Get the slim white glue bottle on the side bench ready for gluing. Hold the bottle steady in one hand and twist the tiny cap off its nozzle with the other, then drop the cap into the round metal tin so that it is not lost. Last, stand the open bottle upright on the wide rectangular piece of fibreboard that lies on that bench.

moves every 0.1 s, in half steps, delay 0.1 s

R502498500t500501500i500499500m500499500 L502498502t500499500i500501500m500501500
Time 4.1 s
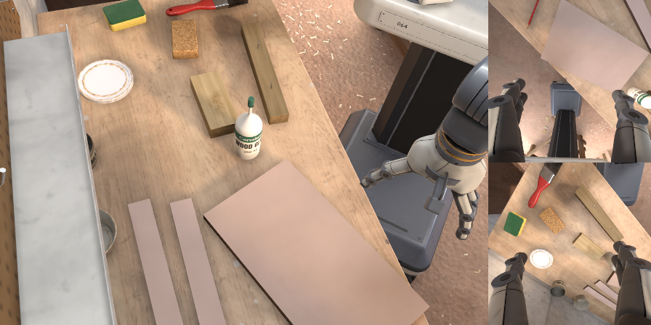C558 R486650461499600500587501450126t500425646i512574647m488574647e509600465 L566657328500600499413500549126t500575645i512426647m488426647e584604345

R504498494500508502500t500509500i500491500m500491500 L498504506500504502500t500491500i500509500m500509500
R504498486498522504500t500512500i500488500m500488500 L492514512502510506500t500488500i500512500m500512500
R508500472496542506500t500511500i500489500m500489500 L486528522504520512500t500489500i500511500m500511500
R509502458494562506500t500508499i500490499m500490499 L478540532506530518500t500492502i500505502m500505502
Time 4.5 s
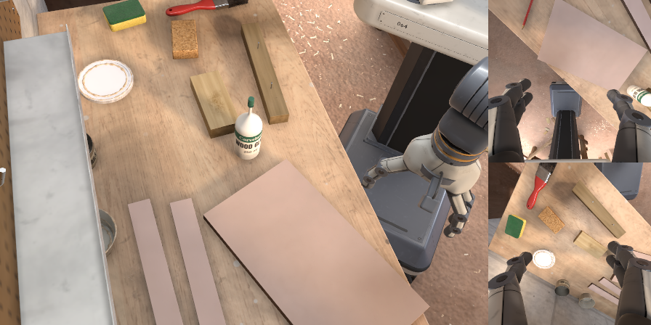C558 R486650458496600499578502437109t500436646i512562647m488562647e510600463 L564660331496600501417496555109t500564646i512438647m488438647e584607347

R511504446492578508500t500506500i500489500m500489500 L471548544508538524500t500502500i500502500m500502500
R513506438488590508500t500506500i500489500m500489500 L467554552508542528500t500501499
R517506436484596508500t500506500i500488500m500488500 L465556558506542532500t500500499
R519506434480598506500t500507500i500489500m500489500 L463554562504542536500t500491501i500505501m500505501
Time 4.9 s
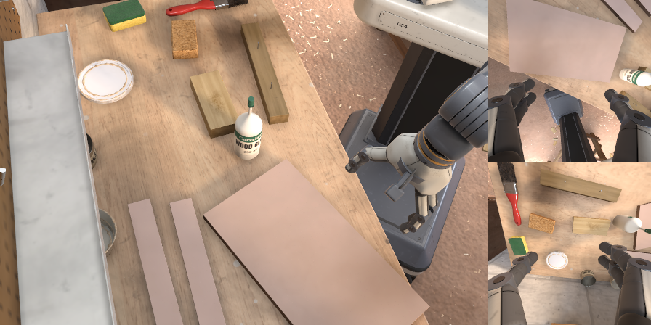C558 R488652445489599496527499404088t500444646i512549647m488549647e516602455 L556672341479597510439479576106t500563646i512440647m488440647e588618352

R521506434478598506500t500508500i500489500m500489500 L463548566502542538500t500476501i500517501m500517501
R523506436476598504500t500508500i500488500m500488500 L463546570502542540500t500494500i500504500m500504500
R525504436474596500500t500509500i500488500m500488500 L465542574501540544500t500507499i500495499m500495499
R525506436470596498500t500509500i500488500m500488500 L465536576499538546500t500514498
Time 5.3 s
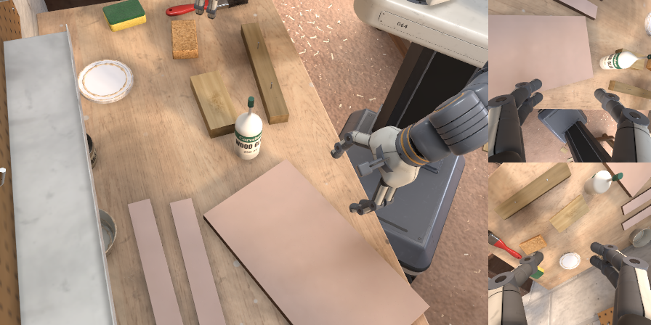C558 R491653432481598491467485407069t500452646i512537647m488537647e522604448 L549681354460589520468465588084t500550647i512449648m488449648e591628358

R527506438468596496500t500509500i500495500m500495500 L467530578497536550500i500493499m500493499
R531508440466594494500t500511500i500494500m500494500 L469528580495534554500t500503499
R533508440466592492500t500512500 L471522580491530558500
R535508440464592488500t500508500i500499500m500499500 L473518580487524562500
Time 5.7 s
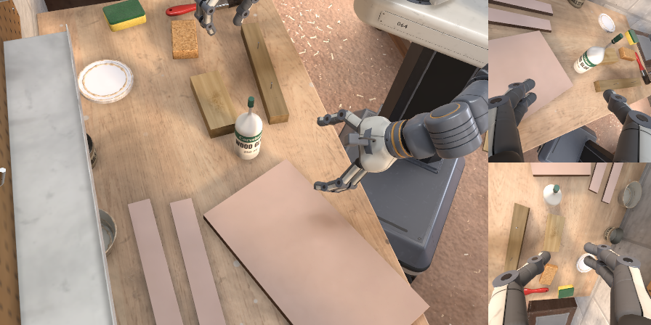C558 R496655419475595483417470454048t500464646i512529647m488529647e530607441 L541687371437571532505463593104t500561645i512440647m488440647e598643367

R535510440460592486500t500509498i500491498m500491498 L477514574483514564500
R537512442458590485500t500504500i500499500m500499500 L483514566479506564500
R537514446460584482500t500510497i500492498m500492498 L485520554475496556500
R537518452464576482500t500500501i500503501m500503501 L484534540475488548500
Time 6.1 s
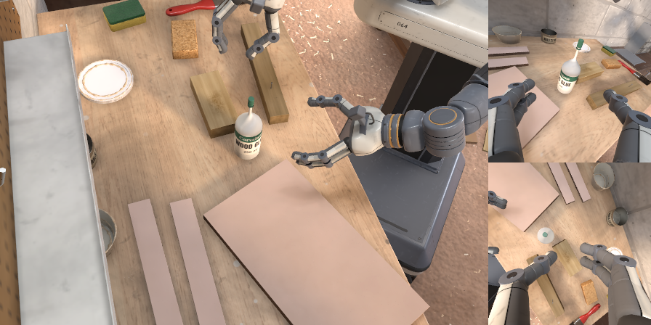C558 R504658404470591473407478530032t500474645i512523646m488523646e541613434 L536691387412538529526486596104t500561645i512440647m488440647e609664385

R531522460468566482500 L484542526480486532500
R528524468472554484500i500504501m500504501 L482542516488488516500
R522526478480538488500 L480534510494492506500
R516528488488522492500 L482524506
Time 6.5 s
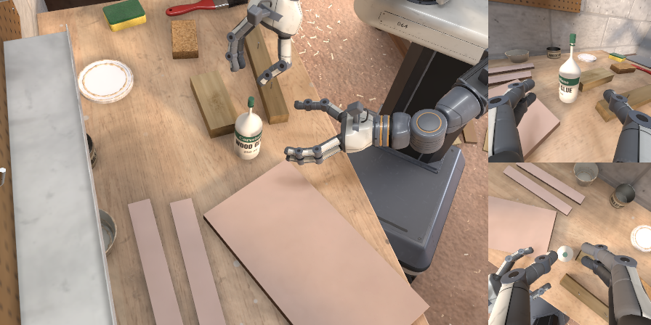C558 R509663397468589468424495564036t500473646i512526647m488526647e546617432 L532699391405526519519499598104t500561645i512440647m488440647e611675392

R508520496492512496500 L490512506498500500500
R504508500
hold
hold
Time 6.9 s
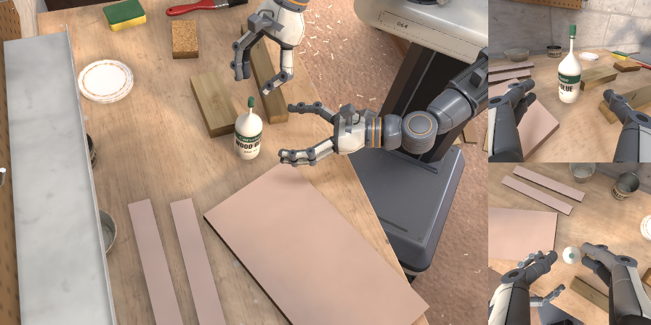C558 R510667396467588466429500570036t500473646i512526647m488526647e548621432 L530702391405526518519500598104t500561645i512440647m488440647e609678394

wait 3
R502496502 L502494500
hold
hold
R502496500t500502500i500499500m500499500 L500498502t500499500
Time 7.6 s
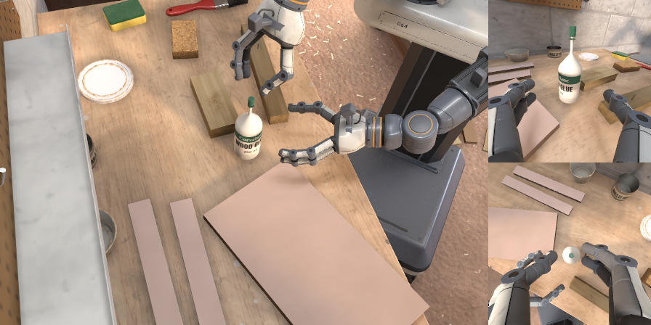C558 R510667396467588466429500570036t500473646i512526647m488526647e548621432 L530701391405526518519500598104t500561645i512440647m488440647e609678394

Rt500504499i500497499m500497499 L488500504t500493500i500504500m500504500
Rt500511497i500492498m500492498 L476502506
R502500502t500504499i500497499m500497499 L462504508t500496500i500504500m500504500
Rt500509497i500493498m500493498 L454504509t500499500i500504500m500504500
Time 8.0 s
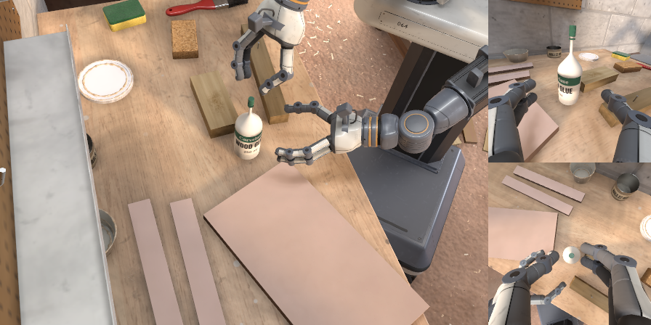C558 R510666396467588466429500570025t500479644i512521646m488521646e548621432 L527702392405526518519500598095t500556645i512443647m488443647e604678394

R502502502t500496501i500502501m500502501 L448504511i500505500m500505500
R502504500 L448504511t500499500
R502508500 L450504509t500497500i500505500m500505500
R502510500t500497501 L458502509t500497500i500505500m500505500
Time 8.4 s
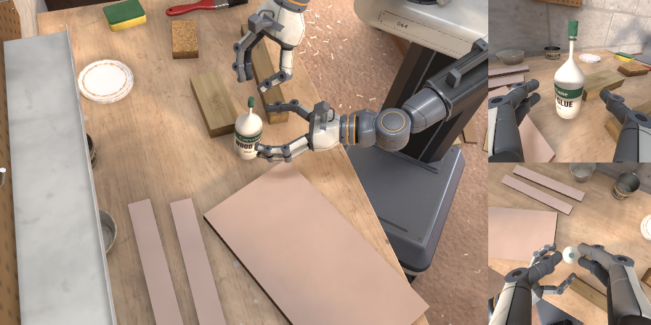C558 R510667396467588466429500570025t500479644i512521646m488521646e548622432 L517703394405526518519500598091t500555645i512447647m488447647e597680395

R502512502 L468500506t500497500i500505500m500505500
R502514502 L480500504t500497500i500505500m500505500
R502516502 L490500502t500497500i500505500m500505500
R502518500 L498498502t500496500i500505500m500505500
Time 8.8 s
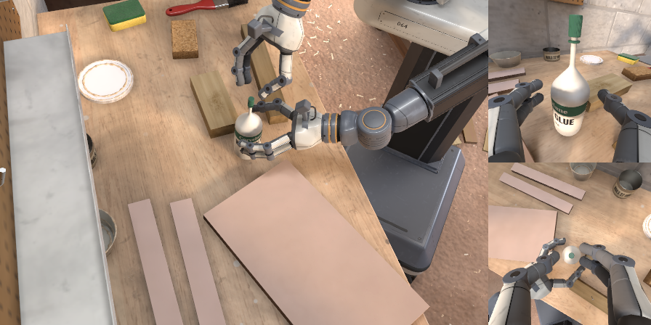C558 R510671396467588466429500570029t500476645i512522646m488522646e548625432 L509704396405526518519500598081t500551645i512453647m488453647e589681395

R502522502 Lt500496500i500505500m500505500
R502524502 Lt500496500i500505500m500505500
R502524502 Lt500496500i500505500m500505500
R502522500 Lt500496500i500505500m500505500
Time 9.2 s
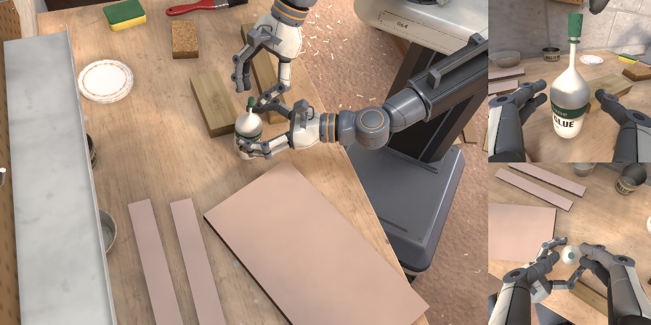C558 R510676396467588466429500570029t500476645i512522646m488522646e549629432 L509704396405526518519500598071t500547645i512459647m488459647e589681395

R502520500 Lt500496500i500505500m500505500
R502516500 Lt500495500i500505500m500505500
R502512502 L502502500t500495500i500505500m500505500
R502508502 L502504500t500495500i500505500m500505500
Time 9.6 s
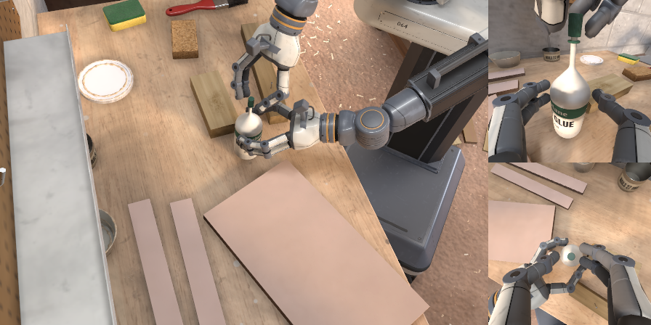C558 R510681396467588466429500570029t500476645i512522646m488522646e549632432 L509704396405526518519500598060t500542645i512464647m488464647e589681395

Lt500495500i500505500m500505500
L502500502t500495500i500505500m500501500
Lt500495500i500505500
R502498500 Lt500501500i500505500m500499500
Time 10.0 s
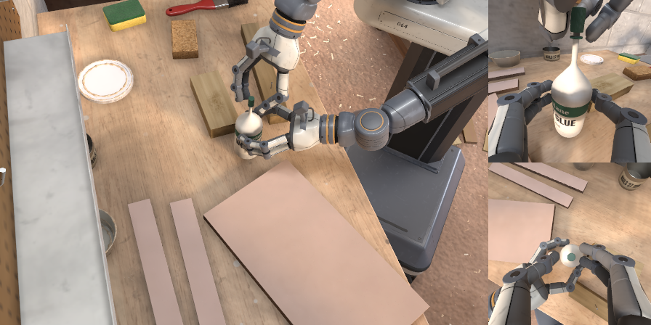C558 R510682396467588466429500570029t500476645i512522646m488522646e549633433 L509705396405526518519500598051t500537645i512469647m488467647e589682395

Lt500488498i500509498m500511498
Lt500475493i500519494m500521495
R502496502t500505500i500495500m500495500 Lt500464487i500526491m500527492
R504494502 Lt500466487i500526491
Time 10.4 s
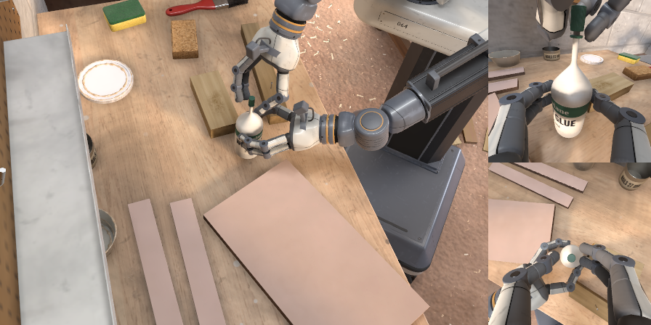C558 R510682396467588466429500570029t500476645i512522646m488522646e549633433 L509705396405526518519500598046t500534645i512472646m488470646e589682395

Rt500505500 Lt500466487i500527491m500527491
Rt500505500i500495500m500495500
Rt500505500i500495500m500495500 Lm500528491
Rt500505500
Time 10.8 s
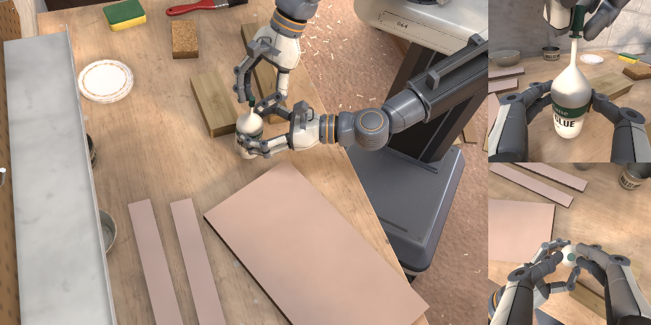C558 R510681396467588466429500570015t500484645i512516647m488516647e549633433 L509705396405526518519500598045t500533644i512472646m488470646e589682396

Rt500505500i500495500m500495500
Rt500505500i500495500m500495500
Rt500505500i500495500m500495500
Rt500500501i500495500m500499500
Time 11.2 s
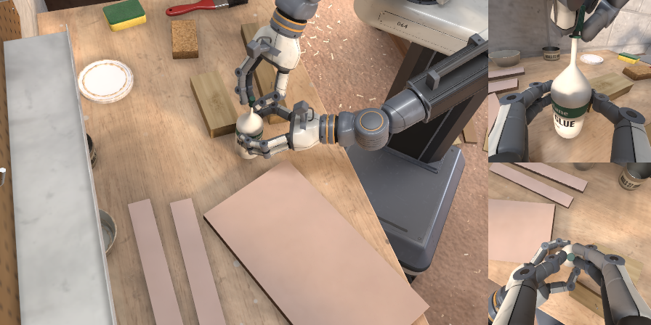C558 R510681396467588466429500570005t500489646i512510647m488512647e549633433 L509705396405526518519500598045t500533644i512472646m488470646e589682396

Rt500499500i500495500
Ri500495500m500500499
Rt500506498i500498499m500495499
Rt500510496i500496497m500492497
hold
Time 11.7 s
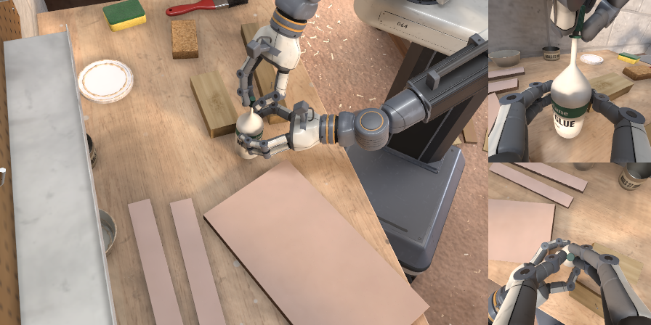C558 R510681396467588466429500570003t500489646i512506646m488511647e549633433 L509705396405526518519500598045t500533644i512472646m488470646e589682396

R502496500t500511495i500495497m500490496
Rt500516492i500491496m500486494
Rt500521489i500487494m500482492
Rt500522488i500486493m500480491
hold
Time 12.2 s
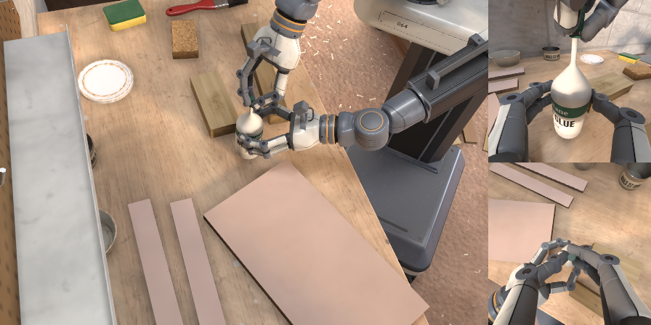C558 R510681396467588467429500570000t500492645i512504645m488510646e549633432 L509705396405526518519500598045t500533645i512472646m488470646e589682396

hold
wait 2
R500496498500488502500
R498496498500476502500
R498496498498466500500i500490494m500480490
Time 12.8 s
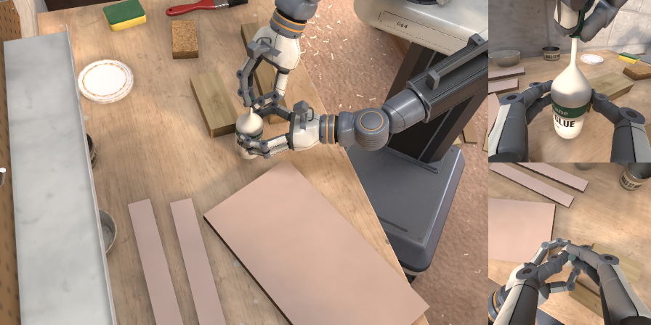C558 R510681396469589465425499566000t500492645i512502644m488510646e548633433 L509705396405526518519500598045t500533644i512472646m488470646e589682395

R498496496498458500500t500524486i500490495m500477489
R500498498498448500500t500527483i500488493m500474486
R502496500498438500500t500529481i500487493m500472485
R502496502498432500500i500486492
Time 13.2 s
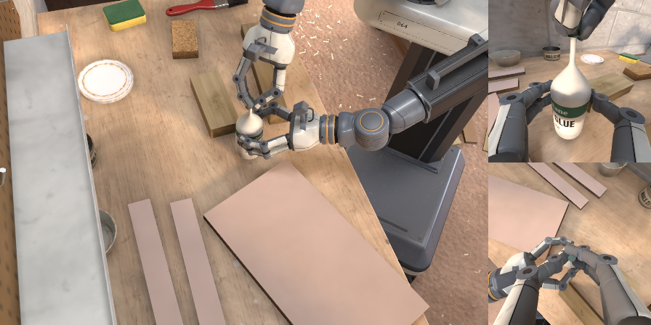C558 R510681395482589457408500539000t500492645i512501644m488510645e540632436 L509705395405526518518500598045t500532644i512471646m488470646e589682395

R500498502498428500500m500475487
R500496504498428500500m500476488
R500496506498434498500
R502496504498458498500
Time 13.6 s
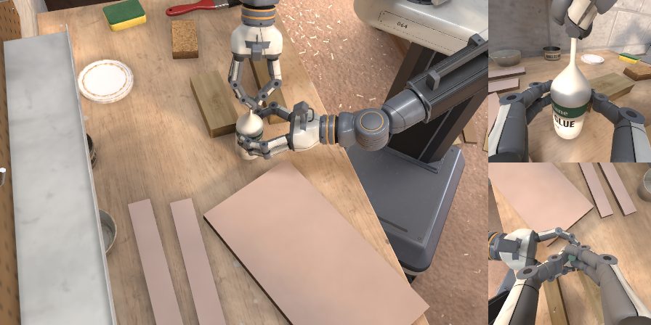C558 R510681396501589454400499496000t500492645i512502644m488508645e531632437 L509705395405526518518500598044t500532644i512472646m488470646e589682395

R502496502
hold
hold
Rt500522486i500489494m500482491
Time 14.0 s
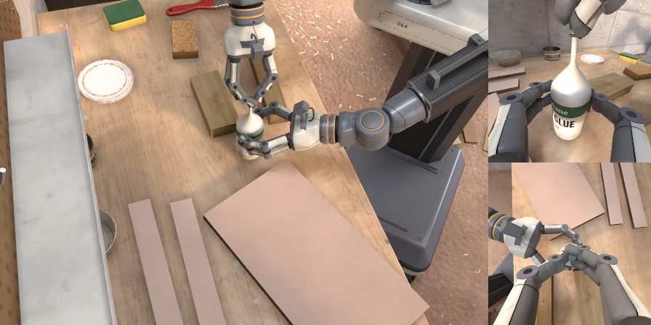C558 R510681397510589455402500478000t500493645i512501644m488508645e526632436 L509705395405526518518500598044t500532644i512472646m488470646e589681396

Rt500508496i500496498m500493498
Rt500499500i500501500m500501500
Rt500498500i500501499m500502500
Rt500497499i500503499m500504500
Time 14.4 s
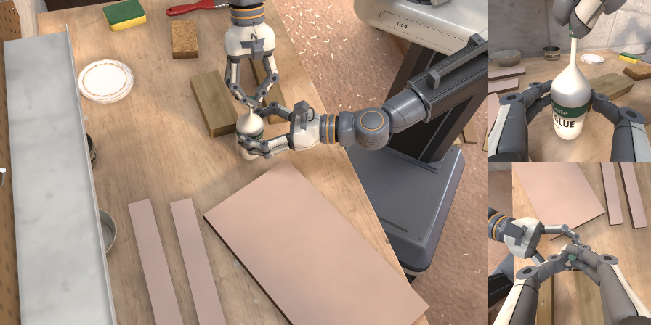C558 R510681396510589455402500478000t500490645i512503645m488509645e526632436 L509705396405526518518500598044t500532644i512472646m488470646e589682396

Rt500497499i500503499m500505500
Rt500492500i500511501m500512502
Rt500492500i500514501m500513502
Rt500495501i500513502m500509502
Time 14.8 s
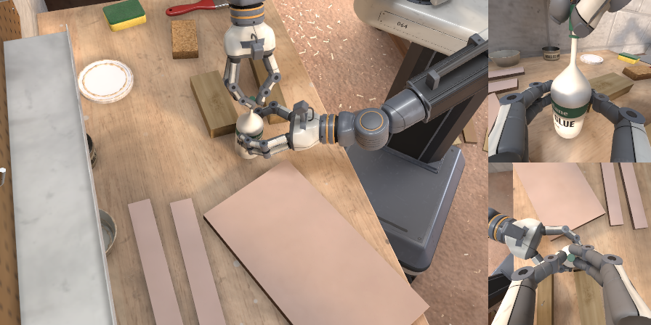C558 R510681396510589455402500478012t500484645i512511645m488516645e525632437 L509705396405526518519500598044t500533644i512472646m488470646e589682396

Ri500505501m500500501
hold
Rm500496500
R502498500500502500500
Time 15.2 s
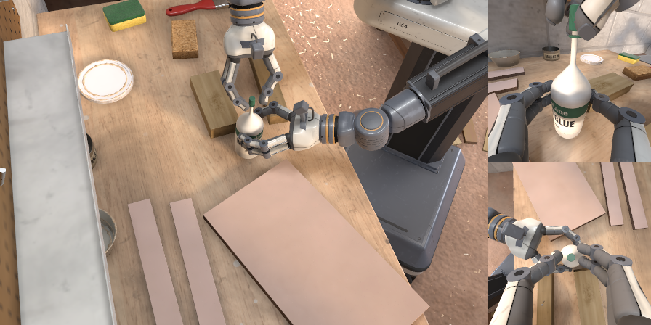C558 R510681397510588455402500478022t500481645i512519646m488520647e525632437 L509705396405526518519500598044t500533644i512472646m488470646e589682396

R504498500504514500500
R504496500510530498500
R504496498514552496500
R504496496516570498500
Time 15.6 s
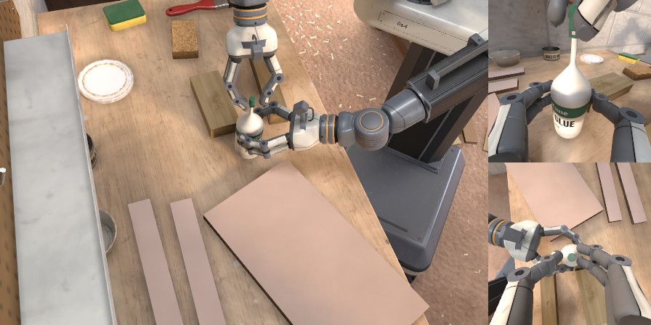C558 R510681396505590457400502493020t500481646i512519646m488518646e529631435 L509705396405526518519500598044t500533644i512472646m488470646e589682396

R506498496514578500500
R504496498510580500500
R504498498504580502500
R504498498502576504500
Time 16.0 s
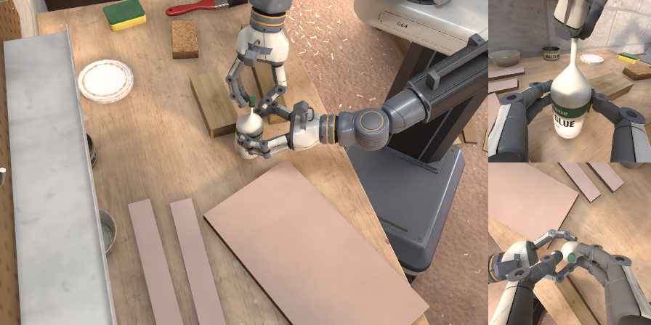C558 R510681396485594468412502547020t500481646i512518646m488518646e540630430 L509705396405526518519500598044t500533644i512472646m488470646e589682396

R504498498500560506500
R502496498498542506500
R502498500498524502500
hold
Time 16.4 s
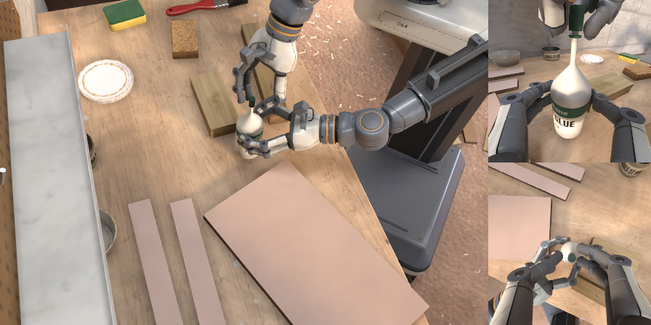C558 R510681395471593476436500577020t500481646i512518646m488518646e546630426 L509705396405526518519500598044t500533644i512472646m488470646e589682396

Lt500468489i500528490
hold
Rt500504500i500496500m500496500
R502498500t500505500m500495500
R504500500t500505500i500496500m500495500
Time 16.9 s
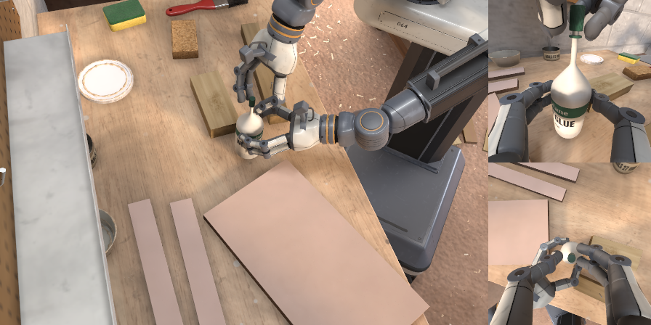C558 R510681396471593477438500578019t500482646i512518646m488517647e546630426 L509705396405526518519500598045t500533644i512472646m488470646e589682396

Rt500505500i500496500m500495500
Rt500505500i500496500m500495500
Rt500505500i500496500m500500499
Rt500505500i500495500m500501500
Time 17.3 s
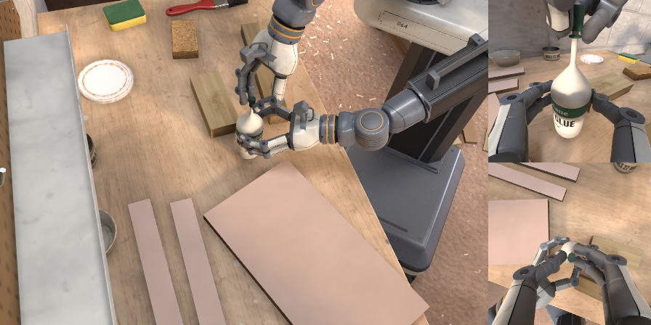C558 R510682395471593477438500578008t500488646i512513646m488513647e546631426 L509705396405526518519500598045t500533644i512472646m488470646e589682395

Rt500500499i500495500
Rt500499500i500495500
Ri500495500
Rt500507497i500497498m500495498
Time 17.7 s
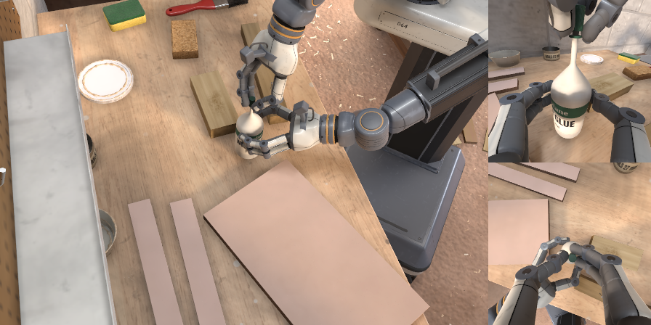C558 R510682395471593477438500578004t500490646i512508647m488514647e546631426 L509705396405526518519500598045t500533645i512472646m488470646e589682396

Rt500515493i500492495m500488495
Rt500520490i500489493m500484493
R502496500t500519490i500488494m500484493
Rt500520488i500488494m500482492
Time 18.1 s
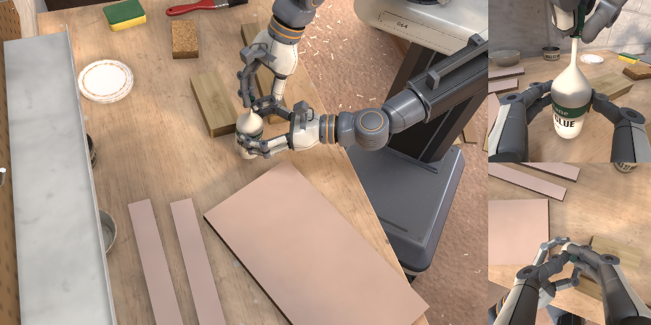C558 R510682395471593477438500578000t500493644i512504644m488513646e546631426 L509705396405526518519500598045t500533645i512472646m488470646e589682396

Rt500520488m500481491
Rt500521488m500480491
hold
R502494502t500522487i500489495m500479491
Rm500479490
Rt500522486i500488494m500478490
Rt500523485m500477489
Ri500488493
R502494502500492502500t500524484i500487493m500476488
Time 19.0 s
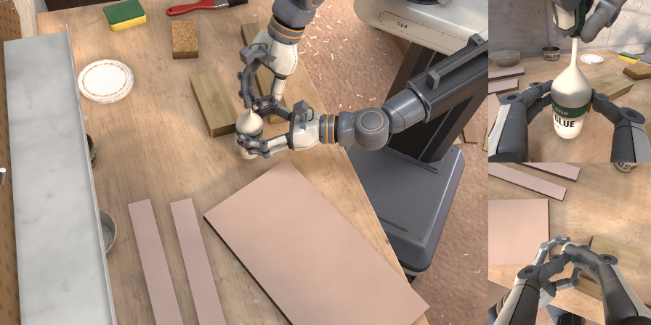C558 R510682395471593477438500578000t500495644i512501644m488512646e546630426 L509705396405526518519500598045t500533645i512472646m488470646e589682396

R500492504500480500500t500525484
R500492506500468498500m500475488
R498492506502458498500t500525483m500474487
R498492504498448502500t500527482m500473486
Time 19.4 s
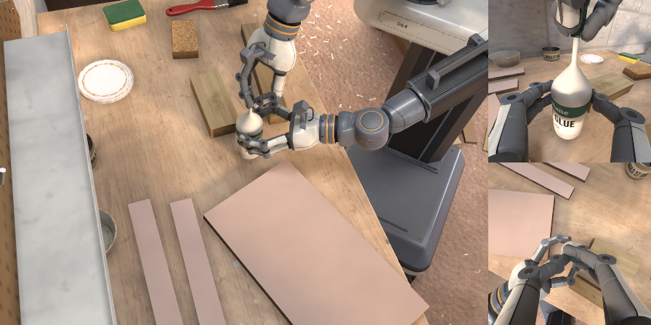C558 R510681396478594473423500563000t500495644i512499643m488512646e543630428 L509705396405526518519501598045t500533645i512472646m488470646e589681396

R500496502488438506500i500486491m500476488
R500500500478432508500
R500504498474428506500
R500504500478424504500t500517488i500489495m500490496
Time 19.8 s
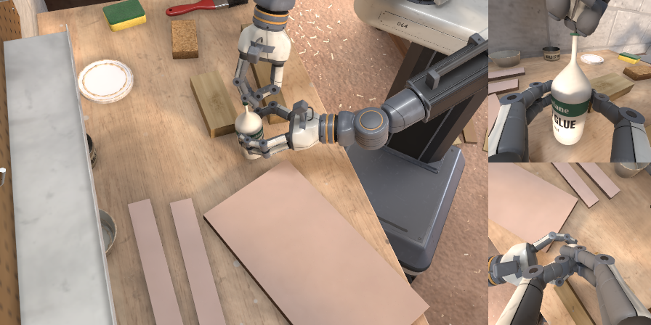C558 R510681395491589455402500521000t500505639i512494640m488497639e537632437 L509705395405527518518500598044t500533645i512472647m488471646e589681395

R500502502488420502500
R498502502496418500500i500489494
R498500500498420498500t500519487i500487493m500490495
R498500498498438498500t500520486i500486492m500489494
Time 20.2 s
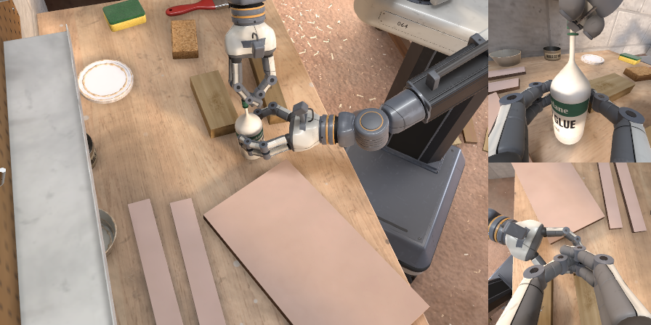C558 R511681396514586451404499471000t500505640i512494641m488496640e526633438 L509705395405527518518499598044t500532645i512471647m488470646e589681395

R500500498500468498500t500521486i500485492m500488493
Li500530488
Ri500484491m500488493
Rm500487493
R502496496t500521485
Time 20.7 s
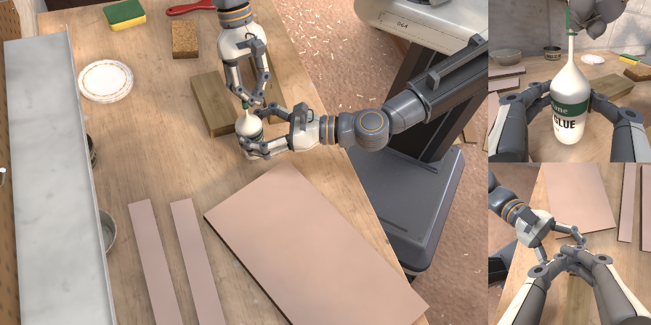C558 R511681396524586455412500452000t500506641i512494642m488495641e518633436 L509705395405527518518498598044t500532645i512471647m488470646e589681395

R502486496i500484490m500487492
R502476496
R502470496t500521484i500483490m500486491
R502474496
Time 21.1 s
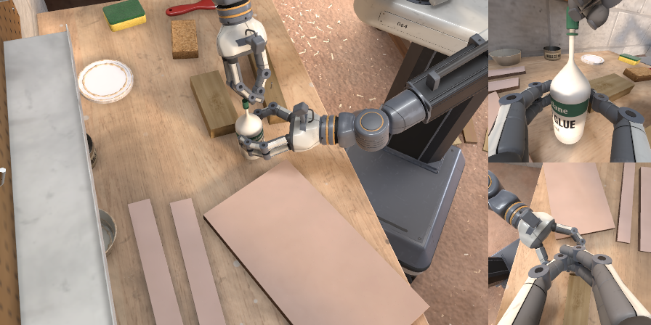C558 R511678396524586455412500452000t500507642i512494642m488496642e518631436 L509705395405527518518498598044t500532645i512471647m488470646e589681395

Rt500488504i500510504m500509504
hold
Rm500508504
hold
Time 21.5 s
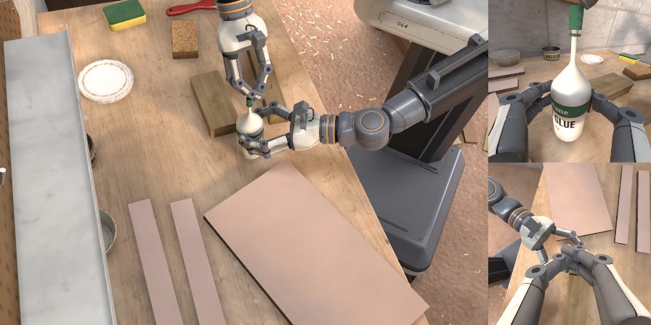C558 R511676396524586455412500452000t500503642i512495643m488497643e517629435 L509705396405526518519500598044t500532645i512472646m488470646e589682395

hold
R502498500504508500500t500490503i500511504m500510504
R502498500508518500500t500484503i500518504m500517504
R502496502514534498500t500477504i500521504m500522504
R500494502518550498500t500476504i500522505m500522504
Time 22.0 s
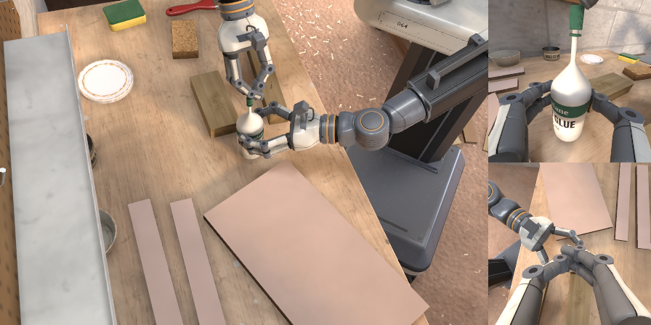C558 R510676396521588456408502460000t500502640i512496641m488498642e520628434 L509705396405526518519500598044t500532645i512472646m488470646e589682395

R502492502518562500500t500476506i500525507m500523506
R504494500518568502500t500477506i500525508m500523507 Li500528490
R504496500516570502500t500487503
R504498496512572502500i500506501m500507502
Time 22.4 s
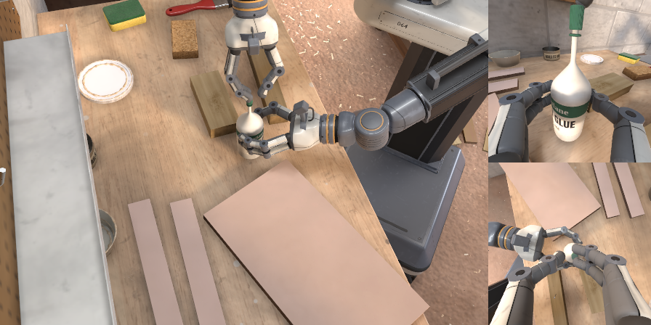C558 R510675396506592462400506498017t500482645i512515646m488516646e527625433 L509705396405526518519500598044t500532645i512472646m488470646e589682395

R506498496508572504500m500502500
R506498498504572506500m500500499
R506498498502568508500i500500499m500499500
R504498498498562508500i500499500m500499500
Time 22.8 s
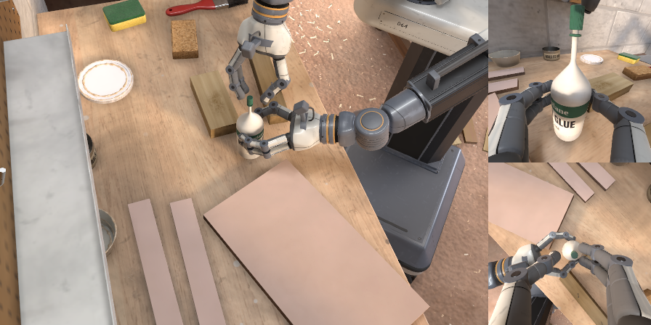C558 R510676396483594471416502554026t500478645i512521647m488521647e541625428 L509705396405526518519500598044t500532645i512472646m488470646e589682396

R504496498496548506500t500501501i500499500m500499500
R504496500496534504500
R502498500498520502500
hold
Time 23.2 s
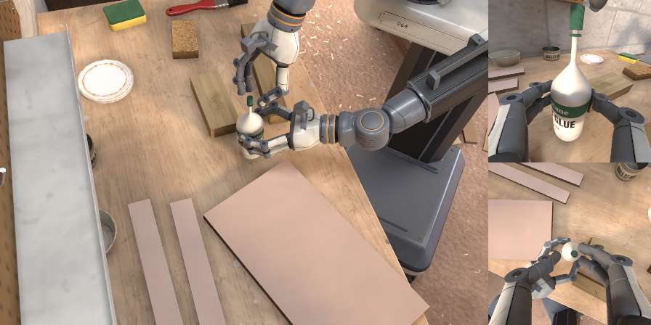C558 R510675395472593476435500576025t500478646i512520647m488521647e546626426 L509705396405526518519500598044t500532645i512472646m488470646e589682396

hold
hold
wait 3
R502500502
hold
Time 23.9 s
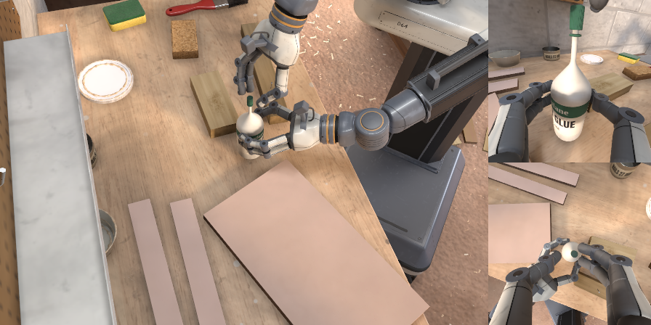C558 R510676395471593477438500578025t500479646i512520647m488520647e546626426 L509705396405526518519500598044t500532645i512472646m488470646e589682395

hold
hold
R502498500500496500500 L502500500500500504500
R504502500502492500500 L504502500502500506500
R504506500502492498500 L506502500502500506500
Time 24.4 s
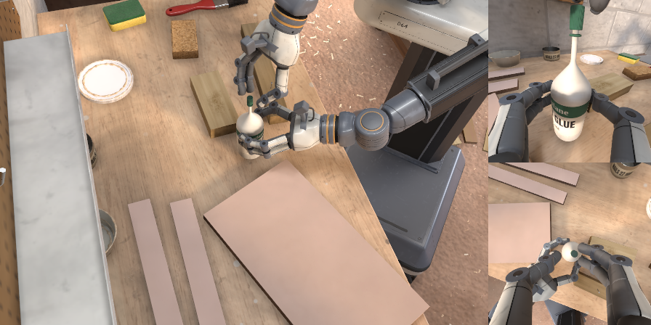C558 R511676395471593476436500577025t500479646i512520647m488520647e546626426 L509705396405525518519500598044t500532645i512472646m488470646e590683395

R504510500502490498500 L506504500500500506500
R502516500502490498500
R502520500502490498500 L502502500500500502500
R500518500502492498500
